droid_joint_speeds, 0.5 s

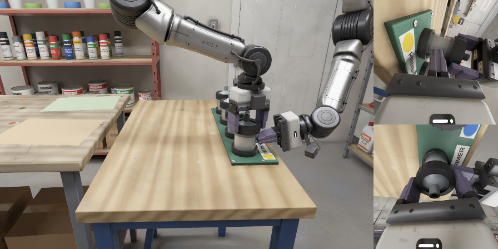R joints 31 25 -99 97 29 -71 -109, 243 -69 956, 0 0 -100, -30 95 -1, 75. L joints 1 11 -49 56 119 -49 -43, 241 -26 913, 0 -97 -26, 0 -26 97, 0. Torso joints 709. Base. Camera 870 -251 1210, -93 2 -37, 2 100 0

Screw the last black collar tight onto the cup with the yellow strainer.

[-0.44, 0.00, 0.59, 0.01, -0.22, -0.20, 1.51, 0.27, 0.00, 0.00, 0.00, 0.00, 0.00, 0.00, 0.00, 1.00, 0.000, 0.000, 0.000, 0.000]
